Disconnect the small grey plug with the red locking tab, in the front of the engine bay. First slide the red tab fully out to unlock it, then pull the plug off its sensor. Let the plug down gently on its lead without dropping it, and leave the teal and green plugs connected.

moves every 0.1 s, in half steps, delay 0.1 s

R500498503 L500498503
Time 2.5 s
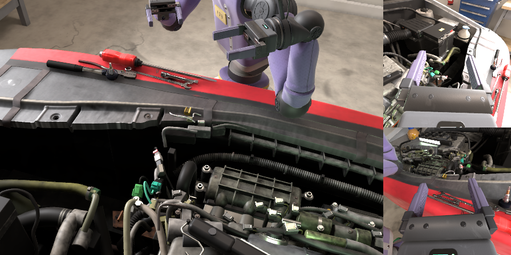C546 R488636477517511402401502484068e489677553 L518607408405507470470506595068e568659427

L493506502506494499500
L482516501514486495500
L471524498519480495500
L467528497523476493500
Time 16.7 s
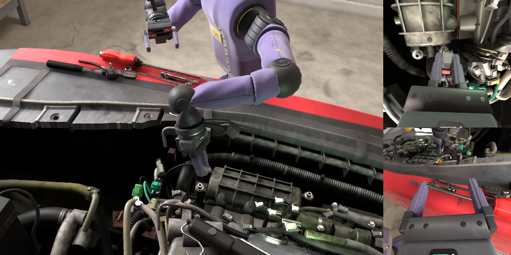C546 R485655475517513402402506484068e484691559 L513683389527590466456480413015e555632416

L508518499496496505500
L504508501499498502500
L503502502
hold
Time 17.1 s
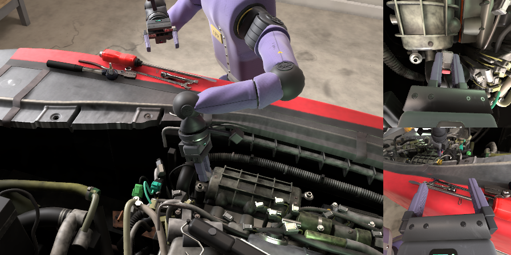C546 R485655475517513402402506484068e484690559 L514686388526590465460477411015e557634416

hold
L502500501500500500510
hold
hold
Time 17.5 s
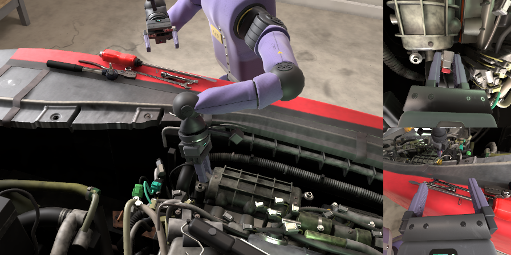C546 R485655475517513402402506484068e484691559 L514687388526590466460477411025e557634416

L502496504
L499488507
L494476511
L491464515500500500540
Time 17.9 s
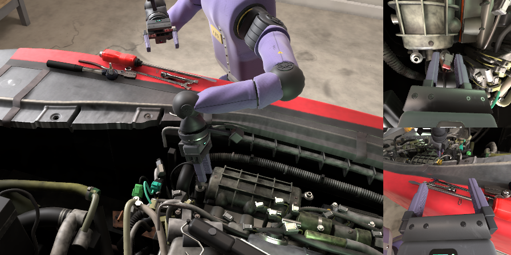C546 R485655475517513402402506484068e484691559 L514685388526590465460477411025e557634416

L490458520500500500540
L487450523500500500540
L484438528500500500530
L481434531
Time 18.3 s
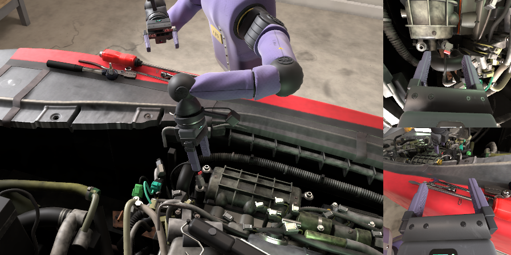C546 R485655475517513402402506484068e484691559 L511675393525590465460477411059e556631416

L483438532
L488450526
L491464518
L494478511
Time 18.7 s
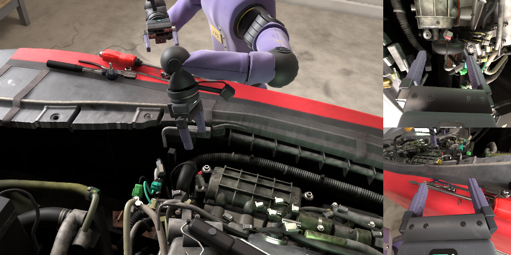C546 R485655475517512402402506484068e484691559 L508663398525590465460477411068e552625418

L498490506
hold
hold
hold
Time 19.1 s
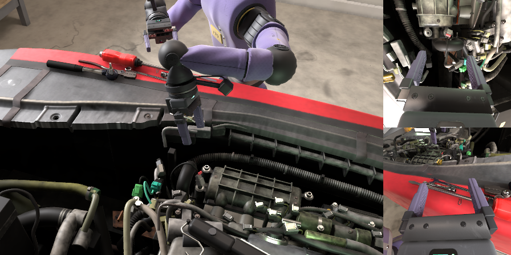C546 R485655475517513402402506484068e484691559 L507661399526590465460477411068e551624418

hold
L500498503
hold
L500498503
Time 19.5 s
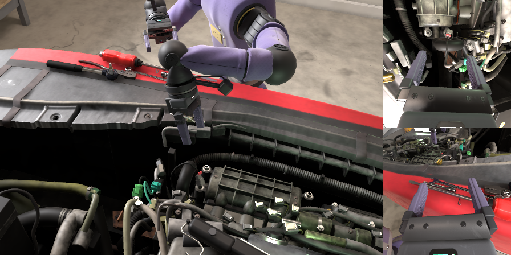C546 R485655475517513402402506484068e484691559 L507661399526590465460477411068e551624418

hold
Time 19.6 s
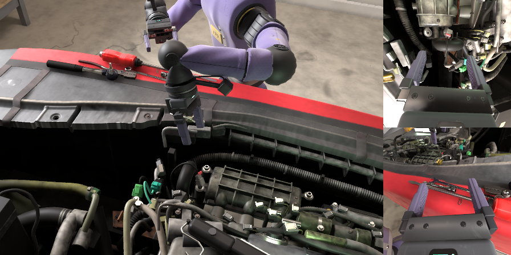C546 R485655475517513402402506484068e484691559 L507661399526590465460477411068e551624418

hold
hold
hold
hold
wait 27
done
